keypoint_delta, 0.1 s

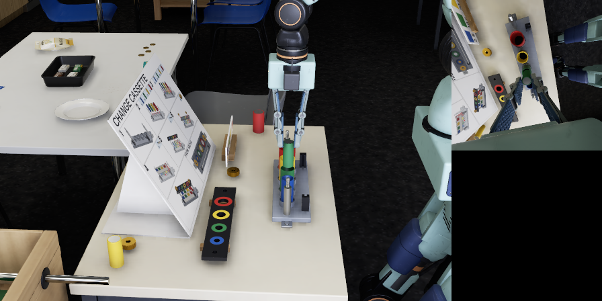R 129 591 1227, 0 100 0, 100 0 -8, 23. Base. Camera 1548, -1 45 89, 100 2 0

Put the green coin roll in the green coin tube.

R500515500509499499490499501
